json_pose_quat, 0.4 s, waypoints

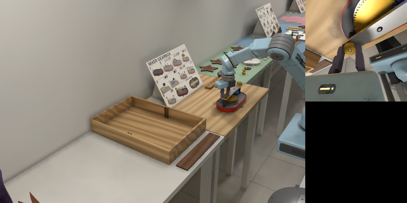R 503 127 953, 0 0 -100, -40 -92 0, 28. Base. Camera -121 1568 1702, 56 -70 -46, -79 -61 -4
{"arm": {"position": [0.503, 0.127, 0.953], "rotation": [0.001, 0.979, -0.202, -0.002], "gripper": 0.028}, "base": [0.000, 0.000, 0.000]}

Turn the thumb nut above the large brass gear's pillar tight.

{"arm": {"position": [0.502, 0.128, 0.955], "rotation": [0.002, 0.970, -0.244, -0.002], "gripper": 0.020}}
